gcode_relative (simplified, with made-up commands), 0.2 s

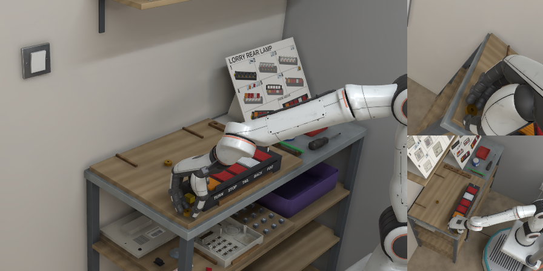R 541 287 46, -1 0 -100, 100 8 -1, 18, tips 21 47 176, 33 87 178, 9 87 178, -14 58 83, -30 58 75. Camera -462 1258 969, 63 -63 -45, -68 -73 7

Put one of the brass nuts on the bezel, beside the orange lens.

G91 G1 X1.9 Y-2.5 Z21.4 A-0.1 B0.0 C1.0 S3.7
M100 (ring) -0.8 1.6 -1.4
